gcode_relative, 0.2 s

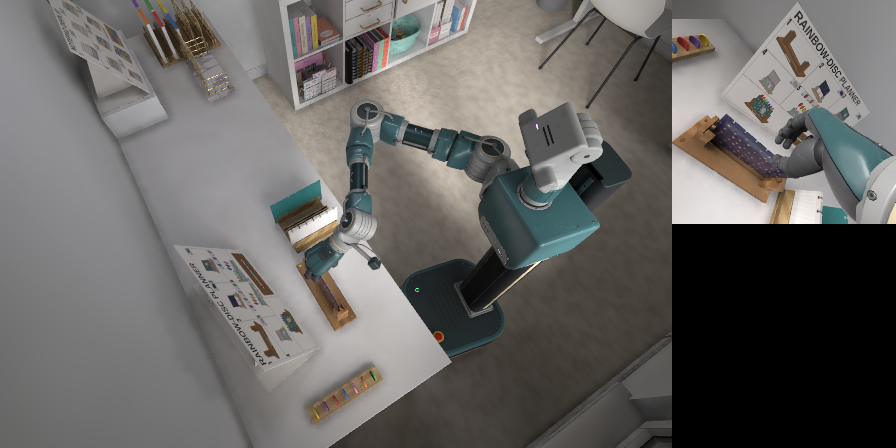R 563 -83 927, 10 -13 -99, 95 31 6, 15, tips 15 32 125, 24 61 126, 6 62 125, -10 40 66, -22 39 60. Base. Camera 633 310 1990, -13 -44 -89, -95 32 -1

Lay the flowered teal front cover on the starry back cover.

G91 G1 X-2.4 Y-31.7 Z10.8 A-0.5 B0.3 C9.0 S14.7
